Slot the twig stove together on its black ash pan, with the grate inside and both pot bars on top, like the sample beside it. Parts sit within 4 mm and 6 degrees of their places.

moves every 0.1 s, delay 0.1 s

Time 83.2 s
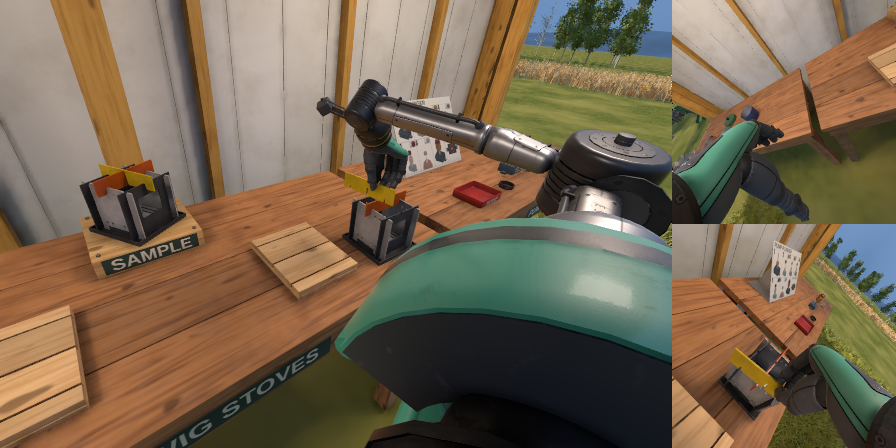C533 R535570410502600506563494577000t515540624i520554625m504552625r488551621l472551609e579528328 L377538171501600500586499449096t515512623i521394624m504394625r487393622l472396602e436551118 E441530

R528509524501509499500
R514512513501506499500
R503509504t499515494i500489495
hold
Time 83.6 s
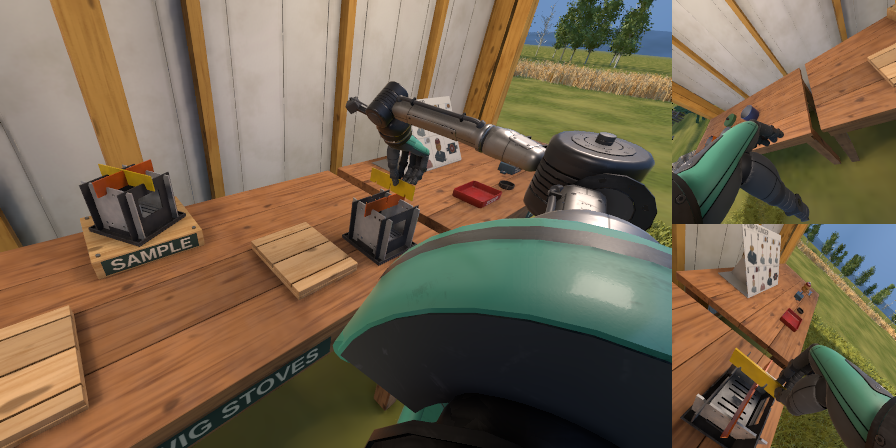C533 R548572420503600506573494568000t515540624i520554625m504552625r488551621l472551609e577529330 L377538171501600500586499449096t515512623i521394624m504394625r487393622l472396602e436551117 E441530

hold
hold
R499501501502498501500
R499502502503496502500
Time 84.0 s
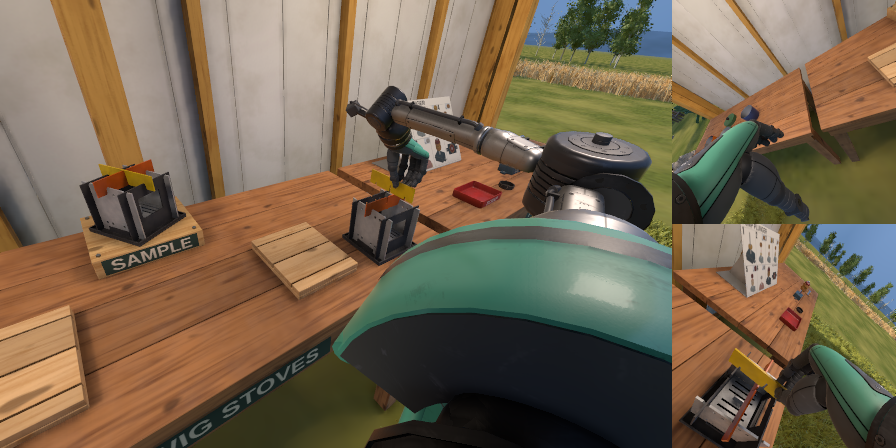C533 R548573421503600506573493568000t515540624i520554625m504552625r488551621l472551609e577529330 L377538171501600500586499449096t515512623i521394624m504394625r487393622l472396602e436551118 E441530

R499502501503496502500
R499502501502497502500
R499506500
R500511500
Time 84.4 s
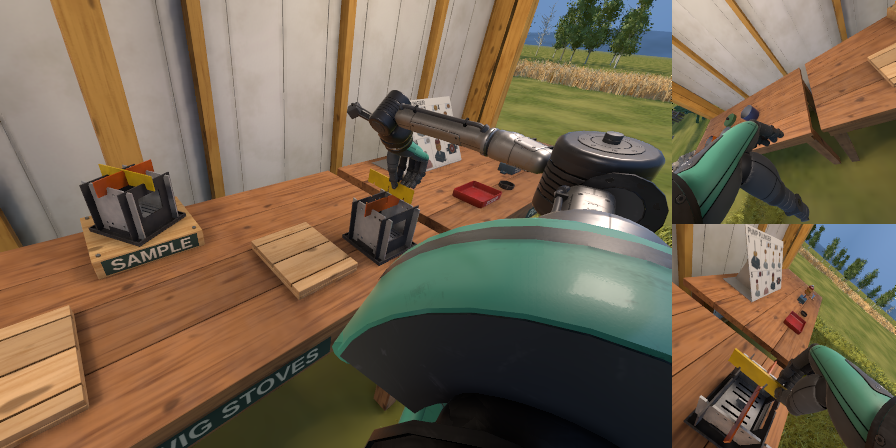C533 R548575422501600510570493571000t515540624i520554625m504552625r488552621l472551609e578528328 L377538171501600500586499449096t515512623i521394624m504394625r487393622l472396602e436551118 E441530

R500515500
R500517500
R500518500
R500517500
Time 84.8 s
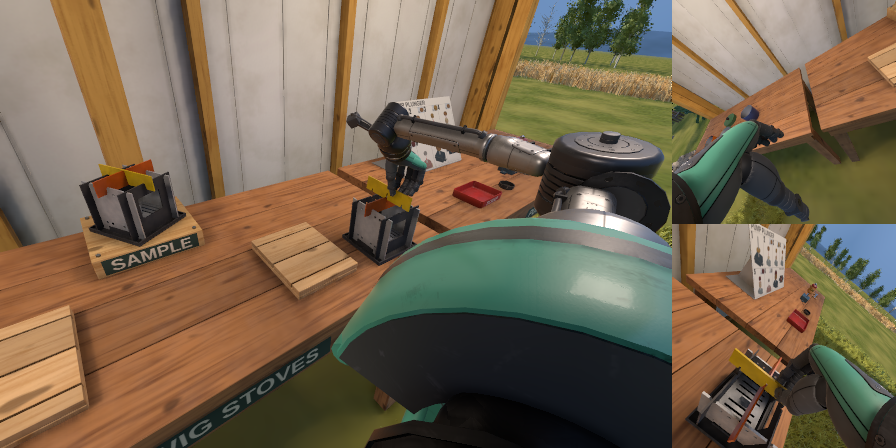C533 R547580422500599510570493571000t515540624i520554625m504552625r488552621l472551609e578528328 L377538171501600500586499449096t515512623i521394624m504394625r487393622l472396602e436551118 E441530

R500514500
R499510500
R500505500
hold
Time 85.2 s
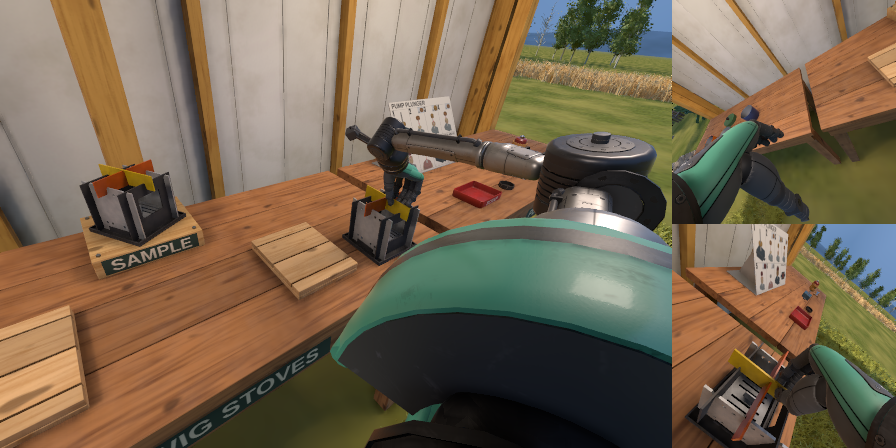C533 R547587422500599510570493571000t515540624i520554625m504552625r488552621l472551609e578528329 L377538171501600500586499449096t515512623i521394624m504394625r487393622l472396602e436551118 E441530

R500501500
hold
Rt500511496i500492497m501496498
R500500500t500504499i500497499m500499499
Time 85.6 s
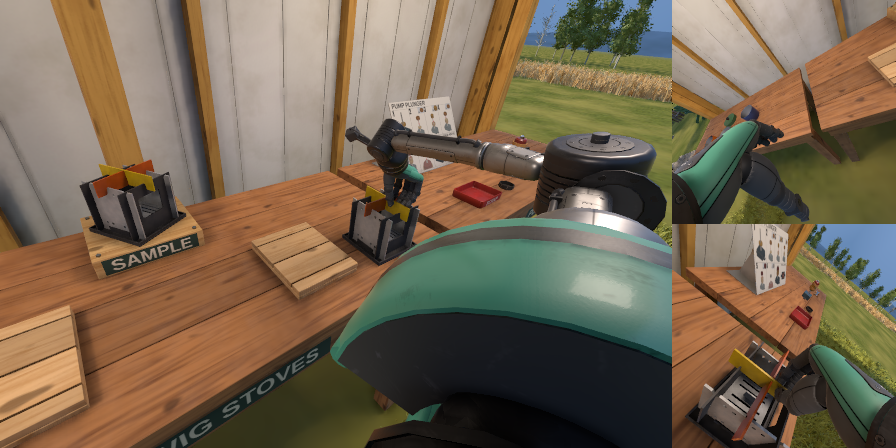C533 R547587422500599510570493571000t515540624i520554625m504552625r488552621l472551609e578528329 L377538171501600500586499449096t515512623i521394624m504394625r487393622l472396602e436552118 E441530

R500499501t500499500i500501500m500501500r500501500l500501500
R500498501t500499500i500501500r500502500l500502500
R500494500t500498500i500502500m500502500r500503500l500503500
R500485500t500498500i500502500m500503500r500503500l500503500
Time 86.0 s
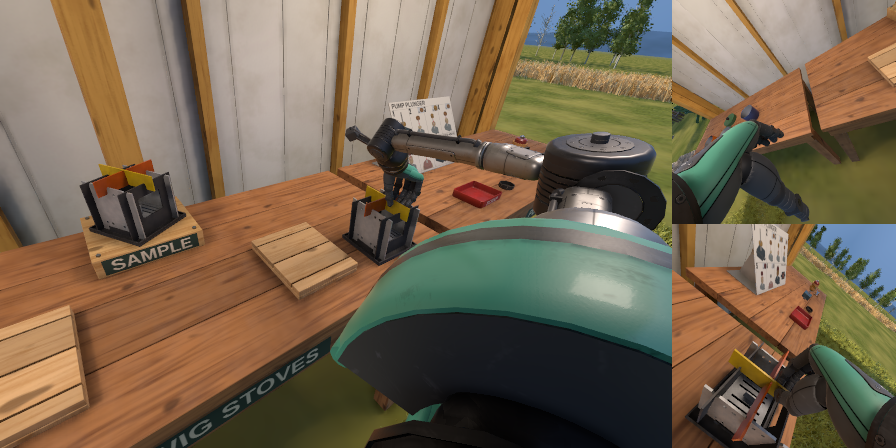C533 R547586422500599510570493571001t515538624i520555625m504553625r488552621l472552609e578528329 L377538171501600500586499449096t515512623i521394624m504394625r487393622l472396602e436551118 E441530

R499477498t500495500i500505500m500507500r500507500l500506500
R492476490t500491500i500509500m500511500r500510500l500513500
R483479479t500492500r500510501l500512500
R472482466l500509500e506500495
